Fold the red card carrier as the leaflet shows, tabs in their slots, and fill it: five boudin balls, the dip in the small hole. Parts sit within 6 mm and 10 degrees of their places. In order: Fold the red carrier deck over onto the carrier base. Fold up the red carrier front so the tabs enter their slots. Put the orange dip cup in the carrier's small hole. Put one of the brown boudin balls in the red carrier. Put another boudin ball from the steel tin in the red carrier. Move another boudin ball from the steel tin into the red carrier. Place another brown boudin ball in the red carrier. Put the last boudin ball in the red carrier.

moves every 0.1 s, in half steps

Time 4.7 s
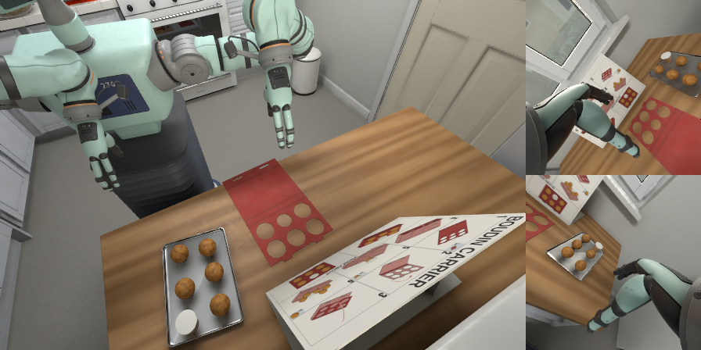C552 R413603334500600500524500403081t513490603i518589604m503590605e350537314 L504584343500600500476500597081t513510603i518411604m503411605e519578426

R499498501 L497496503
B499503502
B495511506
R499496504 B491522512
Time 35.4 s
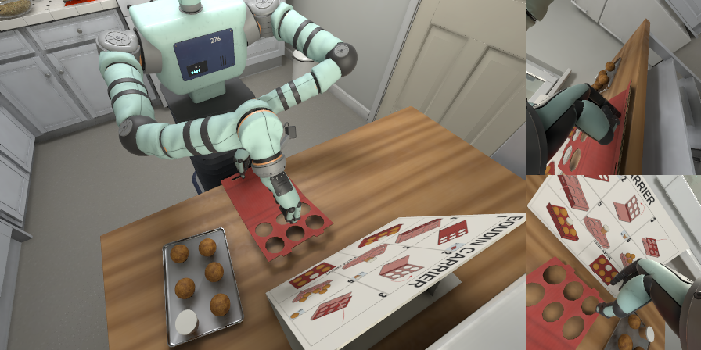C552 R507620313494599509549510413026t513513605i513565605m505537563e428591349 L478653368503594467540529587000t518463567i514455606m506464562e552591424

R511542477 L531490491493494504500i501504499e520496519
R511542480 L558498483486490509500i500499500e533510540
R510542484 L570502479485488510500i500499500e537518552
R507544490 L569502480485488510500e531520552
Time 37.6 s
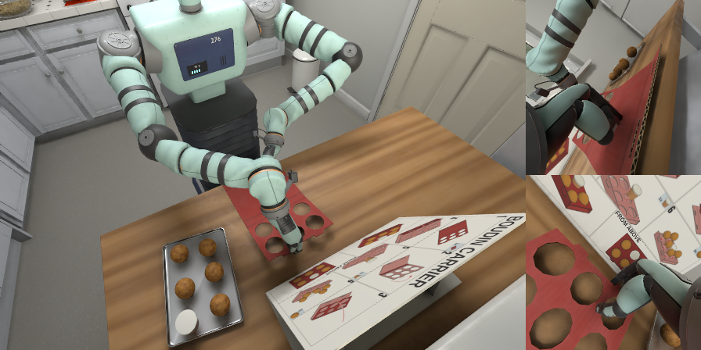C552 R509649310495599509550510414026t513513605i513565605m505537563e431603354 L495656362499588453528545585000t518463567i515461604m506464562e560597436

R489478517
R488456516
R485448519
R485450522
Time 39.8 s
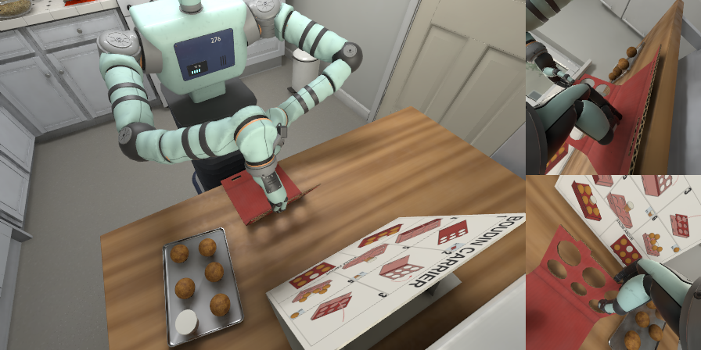C552 R500627326485595527548531418020t513519605i513567606m505537563e424597349 L495656362499588453528545585000t518463567i514459605m506464562e560597437

Rt499504500 L498516496i499492501
Rt499504500i500499500 Li499492501
Rt500504500i500499500 Li499492501
Rt500504500i500500499 Li499492501
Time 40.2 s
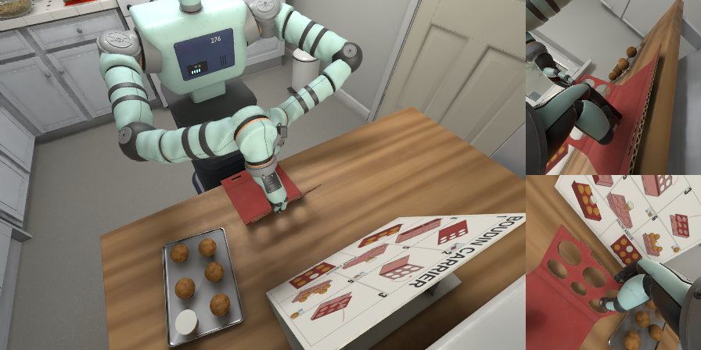C552 R499627326485595527548531418016t513524605i512568606m505537563e424597349 L495656362499588453528545585000t518463567i514458605m506464562e560597437

Rt500504500 Li499492501
Rt500504500i501500500 Li499492501
Rt500504500i500499500 Li499491501
Rt500504500i500499500 Li498491501
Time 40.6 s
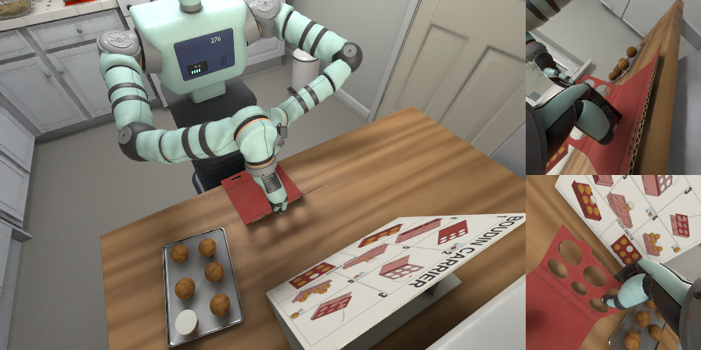C552 R499627326485595527548531418012t513529605i513571605m505537563e424597349 L495656363499588453528545585000t518463567i514458605m506464562e560597437

Rt500504500i500499500
Rt500504500
Rt500504500i500499500
Rt500504500i500499500
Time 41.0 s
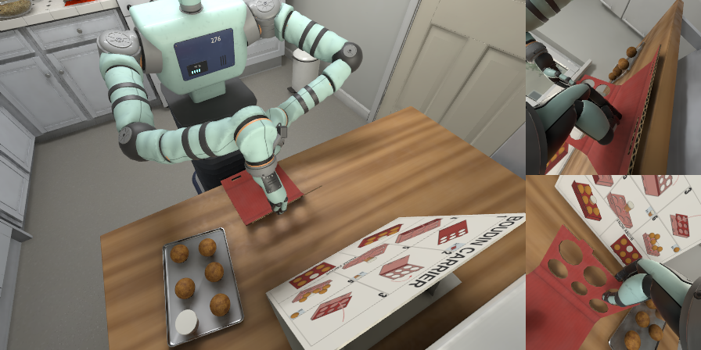C552 R499627326485595527548531418008t513533605i513572605m505537563e424597349 L495656363499588453528545585000t518463567i514458605m506464562e560597437

hold
Rt501506497i501491500m500500499
Rt502515493i502481498m500500497 Li498491501
Rt503522487i503471494
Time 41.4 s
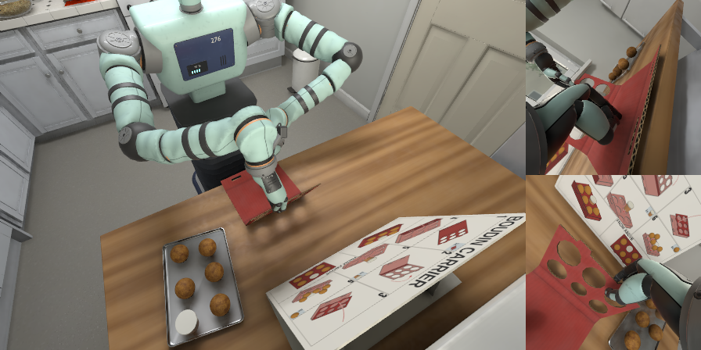C552 R499627326485595527548531418000t514544600i514561605m505537561e424597349 L495656363499588453528545585000t518463567i514458605m506464562e560597437

Rt502519489i502475494m500500497
Rt501515492i502479493m500500497
Li498490501
Rt502516492m500500497
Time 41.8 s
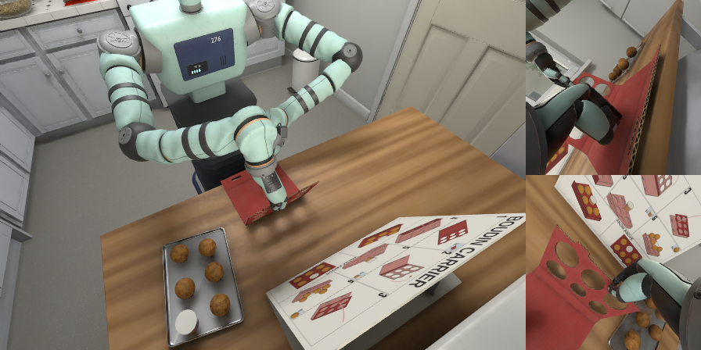C552 R500627326485595527548531418000t514548599i513558604m505537558e424597349 L495656363499588453528545585000t518463567i514457605m506464562e560597437

Rt502517491i503478492 Li499491501
Rt503518491i504478492m500500498 Li499491501
Rt502518491i504477492m500500498 Li499491501
Li499491501
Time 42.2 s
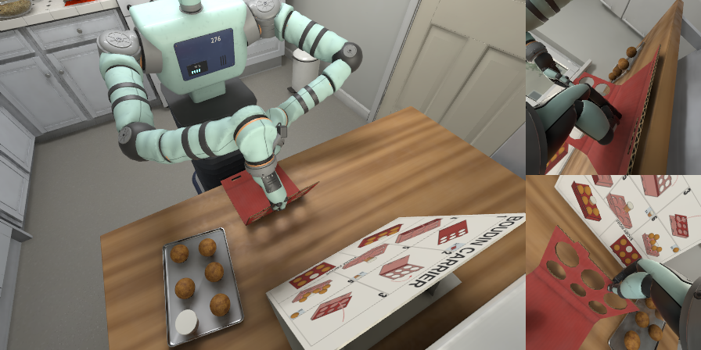C552 R500626326485595527548531418000t514549601i513559605m505538556e424597349 L495656363499588453528545585000t518463567i514457605m506464562e560597437

Li499491501
Rt502517489i504476491m500500498 Li499492501
Li499492501
Li499492501
Li499492501
R497500500497500500500 Li499492501
R493500507489500495500 Li499492501
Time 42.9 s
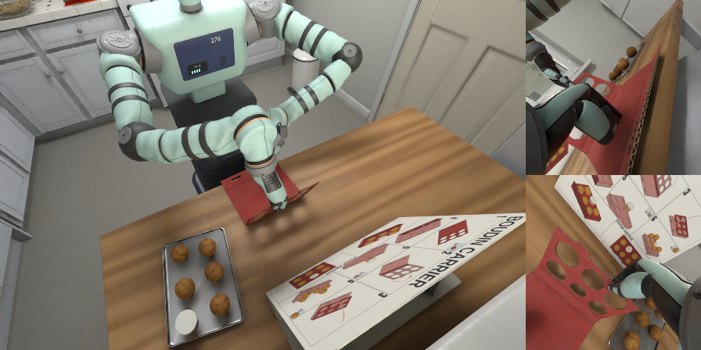C552 R500626326485595526548530417000t514550601i513559605m505538554e424597349 L495656363499588453528545585000t518463567i514457605m506464562e561597437

R489498514479500488500 Li499492501
R486496517476500485500 Li499492501
R486498520476500485500 Li499492501
R485498524477500486500 Li499492501
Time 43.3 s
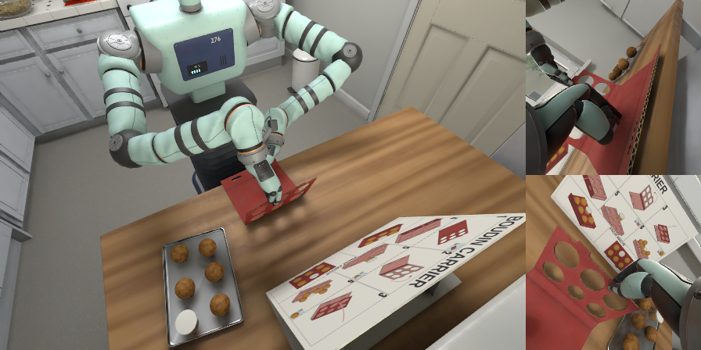C552 R498626329496600508550509414000t514550600i513559605m505538554e416602348 L495656363499588453528545585000t518463567i514457605m506464562e561597437

R481496529480500486500 Li499493501
R478496534484500490500 Li499493501
R475496540489500495500 Li499493501
R473500543491500495500 Li499493501
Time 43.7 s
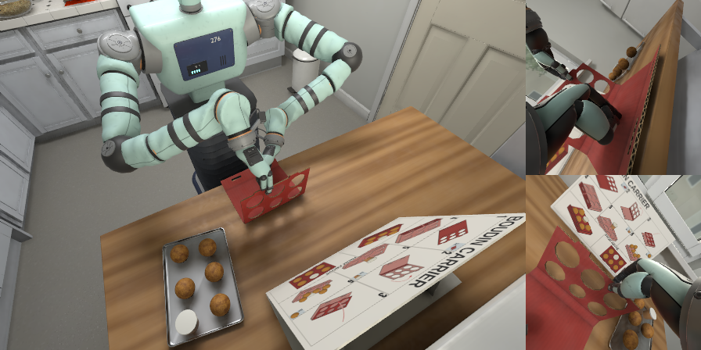C552 R494625336504600494550493414000t514550600i513559605m505538554e410605347 L495656362499588453528545585000t518463567i514457605m506464562e560597437

R471504545491500495500e476508499 Li499493501
R473508543491500495500e479512502 Li499493501
R474512539489500495500e480520506 Li499493501
R477516536481500491500 Li499493501
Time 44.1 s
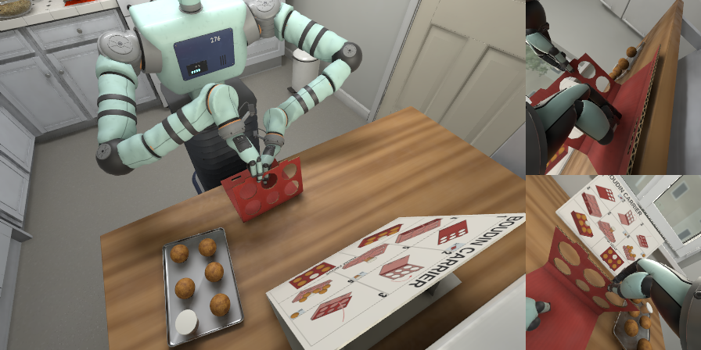C552 R488626346509598485550482415000t514549601i513559605m505538554e405609348 L495656362499588453528545585000t518463567i514457605m506464562e560597437

R478520534477500486500 Li499493501
R478522532476500485500 Li499493501
R479524530474500486500 Li499494501
R482526527474500486500 Li499494501
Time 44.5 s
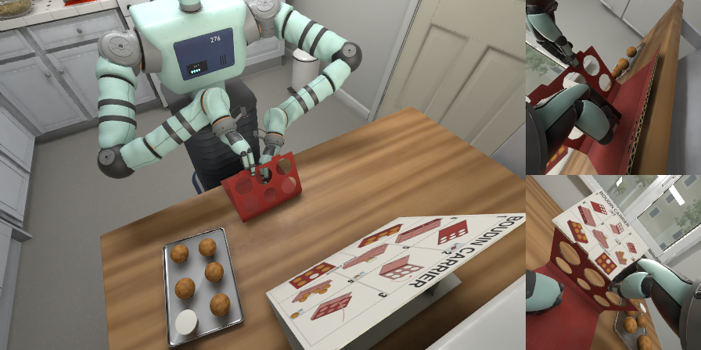C552 R484629353520592466547460421000t514549601i513559605m505538554e400616351 L495657362499588453528545585000t518463567i514457605m506464562e560597437

R482528527476500485500e482524513 Li499494500
R484530526474500484500e485522513 Li499494500
R484530523476500485500e488522513 Li499495500
R490520513486500492500e495512509 Li499495500
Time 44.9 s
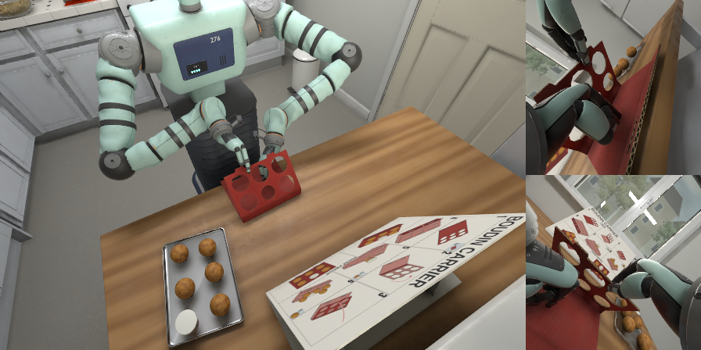C552 R481635358531580449541440431000t514549601i513559605m505538554e396621354 L495657362499588453528545585000t518463567i514456606m506464562e560597437

R497508503t501519488m500500498e500504503 Li499495500
Re501500501 Li499495500
Li499495500
Li499495500
R501502493500502500500 Li499495500
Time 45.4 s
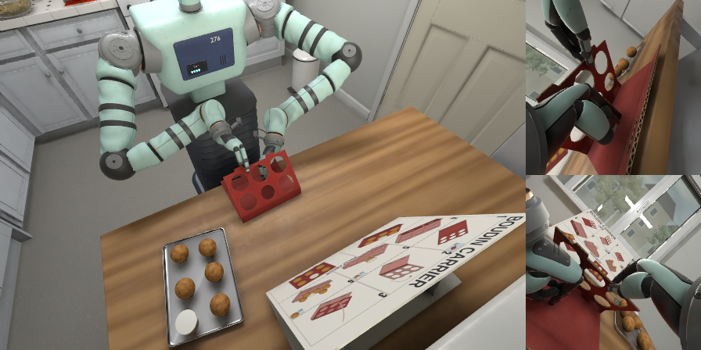C552 R481635359532579447540438432000t514549601i513559605m505539553e396622355 L495657362499588453528545585000t518463567i514457605m506464562e560597437

R504502487 Li499496500
R507504484499500501500
R508508483497500500500
R508512483 Li500497500
